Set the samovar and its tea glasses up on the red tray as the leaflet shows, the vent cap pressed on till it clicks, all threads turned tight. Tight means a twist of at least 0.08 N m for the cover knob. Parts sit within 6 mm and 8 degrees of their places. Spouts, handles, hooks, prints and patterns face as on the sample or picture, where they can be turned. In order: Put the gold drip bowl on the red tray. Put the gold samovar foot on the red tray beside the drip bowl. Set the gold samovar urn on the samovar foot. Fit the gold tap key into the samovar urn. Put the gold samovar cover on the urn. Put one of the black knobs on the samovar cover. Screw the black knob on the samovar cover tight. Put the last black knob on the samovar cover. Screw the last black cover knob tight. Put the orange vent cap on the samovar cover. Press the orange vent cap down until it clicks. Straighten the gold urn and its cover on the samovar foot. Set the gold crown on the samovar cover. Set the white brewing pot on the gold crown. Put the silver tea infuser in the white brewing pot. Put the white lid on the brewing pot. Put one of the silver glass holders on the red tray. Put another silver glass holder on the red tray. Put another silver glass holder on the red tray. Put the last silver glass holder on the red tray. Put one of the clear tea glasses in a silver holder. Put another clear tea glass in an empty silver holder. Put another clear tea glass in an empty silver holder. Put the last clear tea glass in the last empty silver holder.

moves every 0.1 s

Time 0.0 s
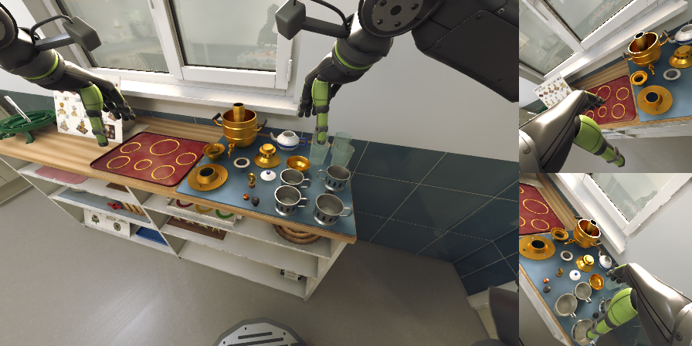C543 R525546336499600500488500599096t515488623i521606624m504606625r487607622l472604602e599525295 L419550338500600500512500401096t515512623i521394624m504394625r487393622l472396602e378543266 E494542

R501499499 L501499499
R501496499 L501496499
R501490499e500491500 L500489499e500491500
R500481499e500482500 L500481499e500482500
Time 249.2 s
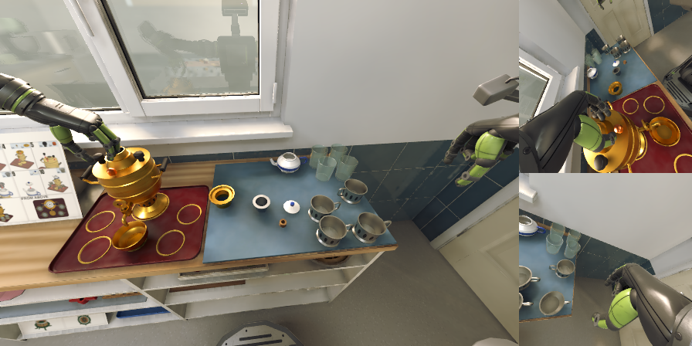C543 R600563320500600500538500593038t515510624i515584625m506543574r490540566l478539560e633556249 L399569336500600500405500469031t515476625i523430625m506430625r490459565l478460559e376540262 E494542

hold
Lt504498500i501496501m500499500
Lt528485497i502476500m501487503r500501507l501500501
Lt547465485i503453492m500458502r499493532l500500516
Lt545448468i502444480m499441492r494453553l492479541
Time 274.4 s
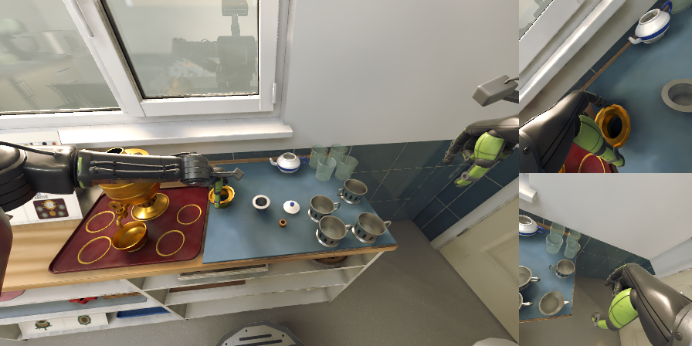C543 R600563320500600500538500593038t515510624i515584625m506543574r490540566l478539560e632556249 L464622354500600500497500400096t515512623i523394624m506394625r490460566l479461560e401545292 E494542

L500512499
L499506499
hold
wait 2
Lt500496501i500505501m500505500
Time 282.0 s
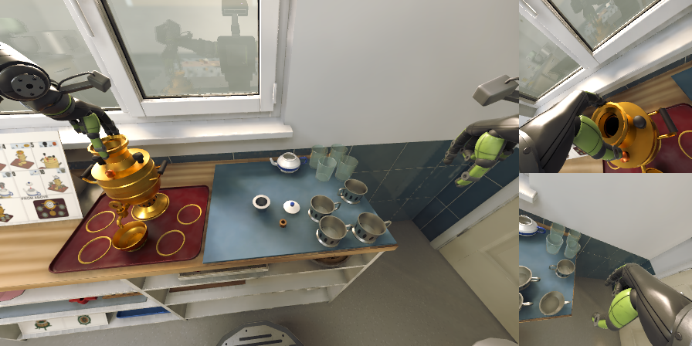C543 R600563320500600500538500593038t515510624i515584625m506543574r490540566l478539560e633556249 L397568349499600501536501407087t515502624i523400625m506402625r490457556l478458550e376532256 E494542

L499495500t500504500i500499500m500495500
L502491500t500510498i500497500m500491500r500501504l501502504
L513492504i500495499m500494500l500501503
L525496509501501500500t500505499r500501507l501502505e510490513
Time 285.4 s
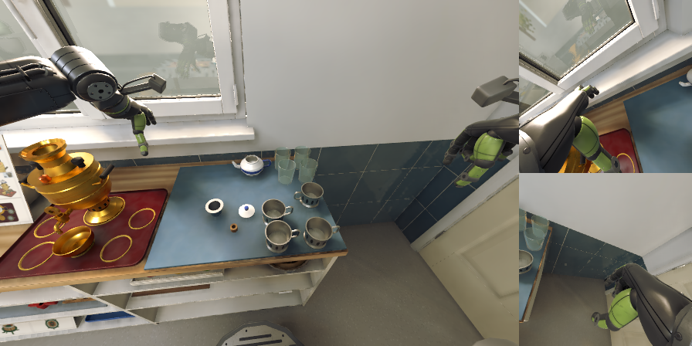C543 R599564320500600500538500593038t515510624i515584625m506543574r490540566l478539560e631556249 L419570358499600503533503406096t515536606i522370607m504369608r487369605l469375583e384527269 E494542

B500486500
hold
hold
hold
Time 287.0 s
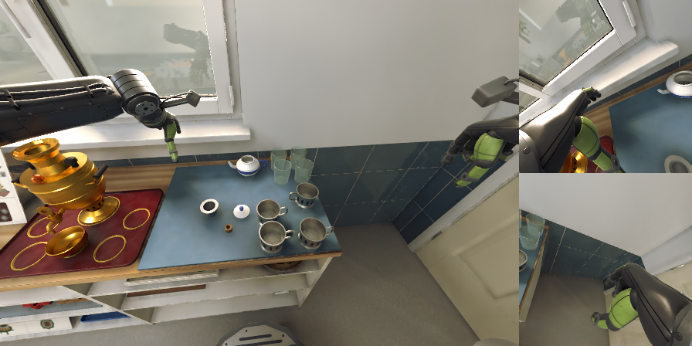C543 R600563320500600500538500593038t515510624i515584625m506543574r490540566l478539560e633556249 L437581365499600504531504405096t515530612i521378613m504377615r487377611l471381590e395529281 E494542

L547528516502502500500t500496502i500504502m500502500e533507529
L546528516502502500500t500499501i500499500m500499500e535511528
L546528516502502500500t500497502i500501501m500501501e537513526
L547528516502503500500t500494504i499503502m500503502e539516525
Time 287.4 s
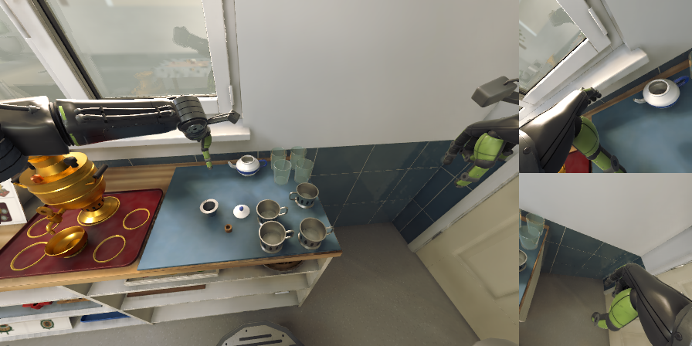C543 R600563320500600500538500593038t515510624i515584625m506543574r490540566l478539560e632556248 L457593372498600506528506404096t515527614i521378614m504377615r487377612l471381590e410533293 E494542

L547527516503503500500t500501499i499500500m500500501e541518523
L547528516i500498499m500499500e544520520
L545528516502502500500e544522516
L542526515502502500500
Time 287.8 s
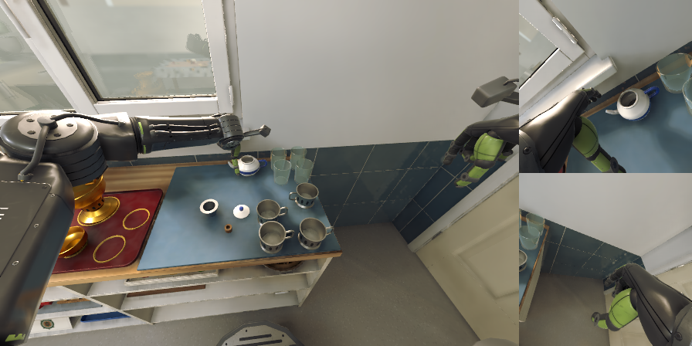C543 R600563320500600500538500593038t515510624i515584625m506543574r490540566l478539560e632556248 L477606380498600508525508404096t514527614i521378614m504378616r487377612l471381590e428542302 E494542

L531522514
L519518512
L508510507
hold
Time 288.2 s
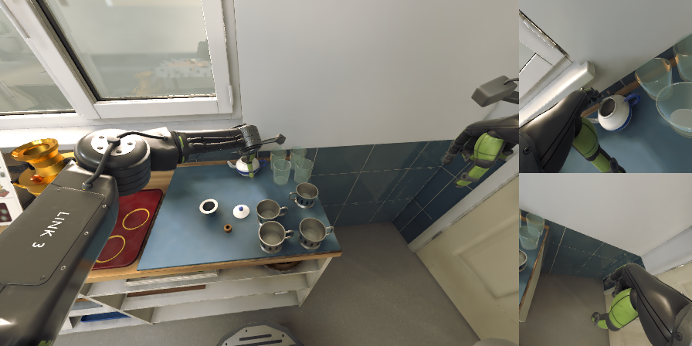C543 R599563320500600500538500593038t515510624i515584625m506543574r490540566l478539560e632556248 L487614386498600509524509403096t514528614i521378614m504378615r487377612l471381590e439550305 E494542

L499498499
hold
hold
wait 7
L498498499
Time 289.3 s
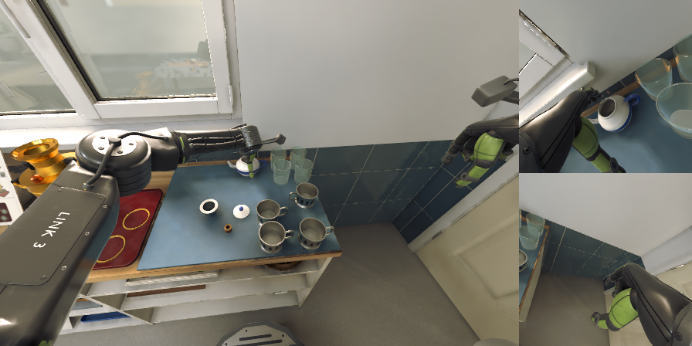C543 R599563320500600500538500593038t515510624i515584625m506543574r490540566l478539560e632556248 L487614386498600509524510403096t514528614i521378614m504378615r487377612l471381590e440550305 E494542

hold
L499499499
hold
L500500500
L500504504
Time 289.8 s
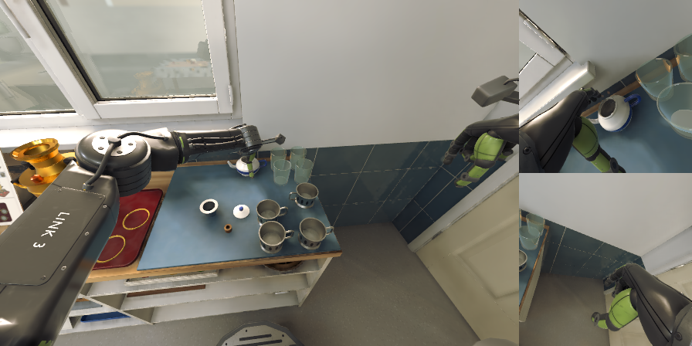C543 R599563320500600500538500593038t515510624i515584625m506543574r490540566l478539560e632556248 L487614386498600509524510403096t514528614i521378614m504378615r487377612l471381590e440550305 E494542

L500509509
L499513512501500500500e510520501
Re500500500 L498514512e510525501
L498515512e513524500
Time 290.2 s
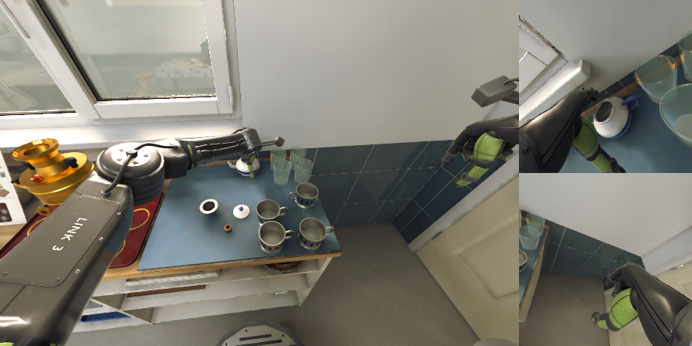C543 R599563320500600500538500593038t515510624i515584625m506543574r490540566l478539560e632556248 L487619391498600510524510403096t514528614i521378614m504378615r487377612l471381590e443557306 E494542

L498514512e515525499
L498514512e518523498
L497514512e522520497
L498510510e523516497
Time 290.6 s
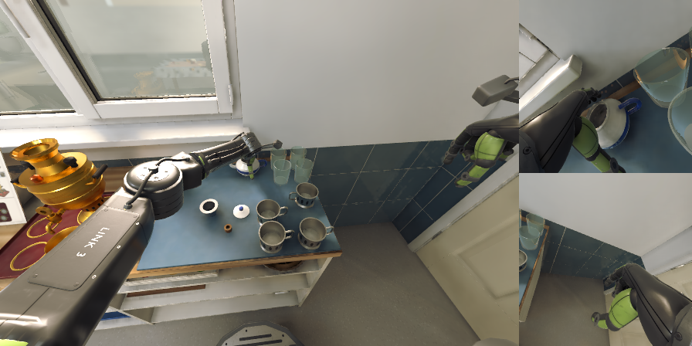C543 R599563320500600500538500593038t515510624i515584625m506543574r490540566l478539560e632556249 L486626397498600510524510403096t514528614i521378614m504378615r487377612l471381590e451567305 E494542

L499507506e519512497
L499503503
hold
L499499499
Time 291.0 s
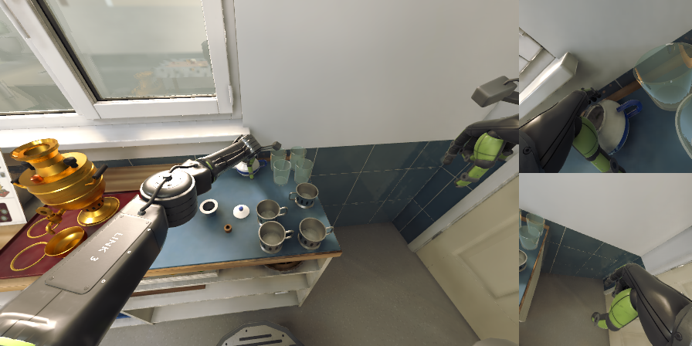C543 R599563320500600500538500593038t515510624i515584625m506543574r490540566l478539560e632556248 L486628399498599510524510403096t514528614i521378614m504378615r487377612l471381590e455570304 E494542

hold
Lt501497502i500506504m500505504r500506504l501503503
Lt501495503
Li500505504m500506504r500505504l500503503
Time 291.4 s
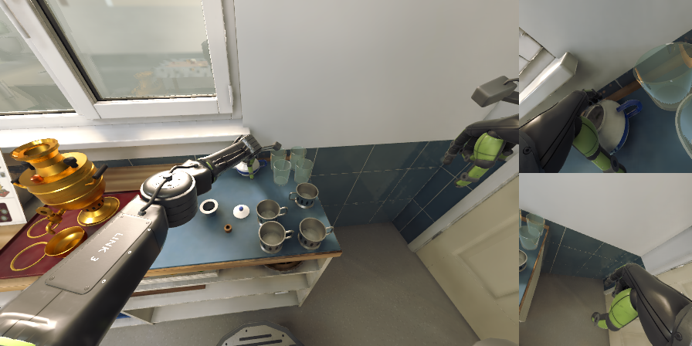C543 R599563320500600500538500593038t515510624i515584625m506543574r490540566l478539560e632556248 L486628399498599510524510404096t515524616i521383617m504382619r487382615l472384593e455570304 E494542

Li500505503m500506503r500505503l500504504
Lt500499501i500505503m500506503r500505503l500504504
Lt500499501i500506503m500505503r500506503l500505504
Lt500497502i500504503m500504503r500505503l500505504
